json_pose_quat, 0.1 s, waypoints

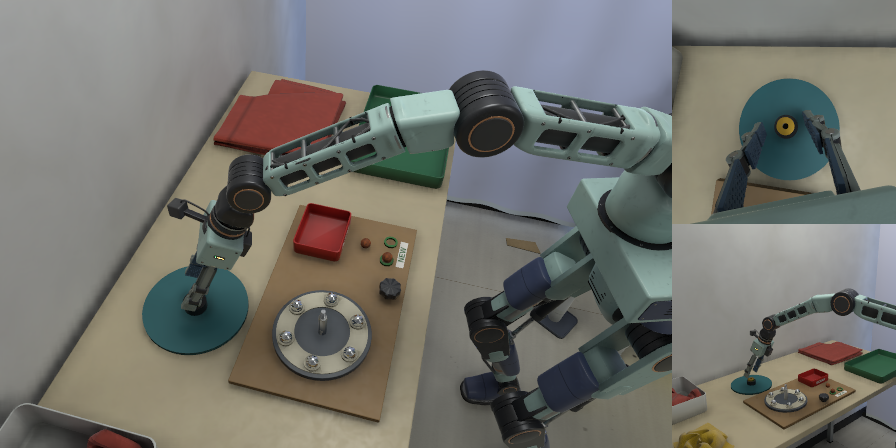R 831 -8 77, 43 0 -90, -1 -100 0, 62. Base. Camera 664 577 900, -10 -65 -75, -99 10 5
{"arm": {"position": [0.831, -0.008, 0.077], "rotation": [0.001, -0.975, 0.004, -0.222], "gripper": 0.062}, "base": [0.000, 0.000, 0.000]}

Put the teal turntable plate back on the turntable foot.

{"arm": {"position": [0.831, -0.007, 0.068], "rotation": [0.000, -0.975, 0.004, -0.223]}, "base": [0.001, 0.000, 0.000]}
